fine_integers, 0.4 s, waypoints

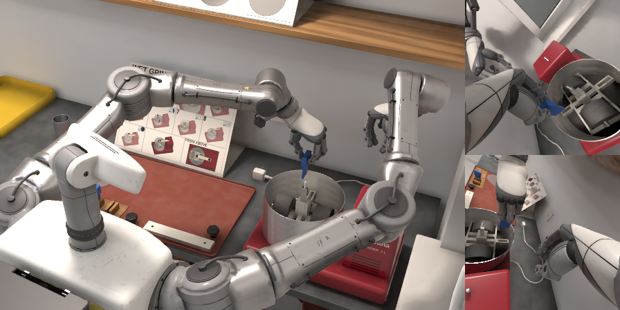R 776 -356 319, 0 0 -100, 53 85 0, 20, tips 16 33 134, 26 69 135, 7 69 135, -11 43 72. L 703 -192 270, 23 3 -97, -6 100 2, 9, tips 16 -35 134, 26 -60 135, 7 -60 135, -11 -47 60. Base. Camera -511 -596 1197, 72 37 -59, 46 -89 1
77588,-35575,31875,8620,30200,1,1963,1563,3282,13420,2556,6855,13531,718,6874,13517,-1102,4327,7156,70316,-19201,27036,-795,29087,318,871,1607,-3538,13394,2609,-6023,13542,747,-6034,13518,-1079,-4688,6035,0,0,0

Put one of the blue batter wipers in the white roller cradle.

77588,-35502,31902,8617,30201,-18,1965,1618,3279,13426,2561,6928,13529,712,6908,13517,-1100,4327,7165,71146,-21375,22362,-820,28961,213,0,1771,-5372,12756,2320,-5042,13117,641,-5102,13073,-1077,-4627,6045,-1,-3,0
